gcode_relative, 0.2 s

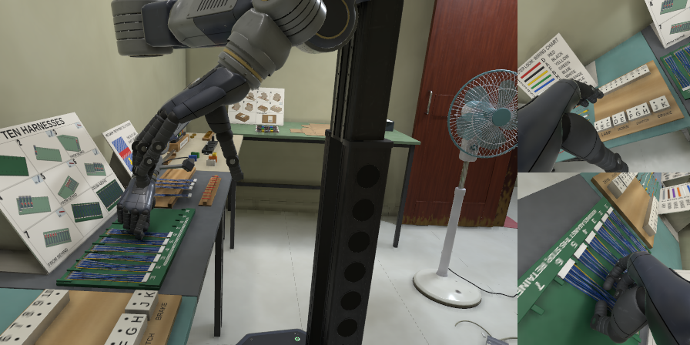R 422 7 1, 10 -1 -99, 14 99 0, 8, tips 18 30 106, 18 62 108, 7 44 66, -10 41 60, -22 41 54. L 302 381 274, 0 0 -100, -100 0 0, 96, tips 15 12 123, 21 -106 124, 4 -106 125, -13 -107 122, -28 -104 102. Base. Camera 307 833 411, -19 -94 -28, -98 19 4

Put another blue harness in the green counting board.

T1 G91 G1 X0.0 Y0.0 Z0.0 A0.0 B0.0 C0.0 S4.8
